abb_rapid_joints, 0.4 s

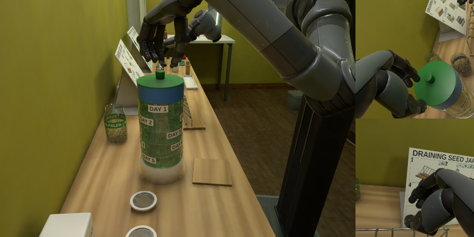R joints 80 70 -98 137 22 -62 131, 517 -45 1028, 17 38 -91, 97 -23 9, 23, tips 16 27 123, 25 66 125, 6 66 125, -14 67 121. L joints 6 58 33 101 -97 97 146, 462 402 1149, 6 0 -100, -80 60 -4, 35, tips 17 -21 123, 26 -73 125, 6 -73 125, -15 -73 121. Torso joints 703. Base. Camera 384 983 1273, 8 -90 -43, -100 -9 1
T_ROB_R: MoveAbsJ [79.8,69.6,-98.1,136.5,22.0,-61.6,130.5], vmax, fine, tool0;
T_ROB_R: g_MoveTo 22.6;
T_ROB_R: Set_thumb [16.3,27.2,123.3];
T_ROB_R: Set_index [25.3,66.2,124.7];
T_ROB_R: Set_middle [5.6,66.4,124.5];
T_ROB_R: Set_ring [-14.4,66.9,120.9];
T_ROB_L: MoveAbsJ [6.5,58.4,33.1,100.9,-96.9,97.2,146.0], vmax, fine, tool0;
T_ROB_L: g_MoveTo 34.9;
T_ROB_L: Set_thumb [16.9,-21.2,123.3];
T_ROB_L: Set_index [25.9,-72.6,124.9];
T_ROB_L: Set_middle [5.6,-72.6,124.9];
T_ROB_L: Set_ring [-14.9,-73.1,121.0];
Set_torso [702.5];
Set_base [0.0,0.0,0.0];

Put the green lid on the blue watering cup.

T_ROB_R: MoveAbsJ [79.7,69.5,-98.2,136.4,21.9,-61.6,130.6], vmax, fine, tool0;
T_ROB_R: g_MoveTo 22.8;
T_ROB_R: Set_thumb [16.4,27.0,123.3];
T_ROB_R: Set_index [25.2,67.0,124.2];
T_ROB_R: Set_middle [5.6,66.4,123.9];
T_ROB_R: Set_ring [-14.5,67.0,120.9];
T_ROB_L: MoveAbsJ [-0.8,63.2,41.5,93.4,-90.4,99.3,136.7], vmax, fine, tool0;
T_ROB_L: g_MoveTo 50.5;
T_ROB_L: Set_thumb [16.9,-13.2,123.3];
T_ROB_L: Set_index [26.7,-80.2,124.9];
T_ROB_L: Set_middle [5.6,-80.3,124.9];
T_ROB_L: Set_ring [-15.7,-80.3,120.9];
